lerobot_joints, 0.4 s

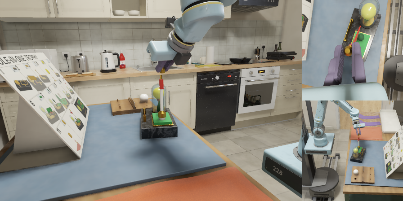R joints -1 10 -14 118 -73 53 -90, 475 -211 221, 18 -70 -69, -97 -25 0, 14. Torso joints 493. Base. Camera 669 316 279, -26 -93 -27, -96 28 -4
{"j1.pos": -1.0, "j2.pos": 9.9, "j3.pos": -13.9, "j4.pos": 117.5, "j5.pos": -73.2, "j6.pos": 53.4, "j7.pos": -90.4, "grip.pos": 20, "t1.pos": 493.2, "forward.pos": 0.0, "left.pos": 0.0, "turn_left.pos": 0.0}

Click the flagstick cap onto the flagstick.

{"j1.pos": -0.2, "j2.pos": 10.4, "j3.pos": -14.4, "j4.pos": 117.4, "j5.pos": -73.5, "j6.pos": 51.6, "j7.pos": -89.4, "grip.pos": 0, "t1.pos": 493.2, "forward.pos": 0.0, "left.pos": -0.1, "turn_left.pos": 0.0}
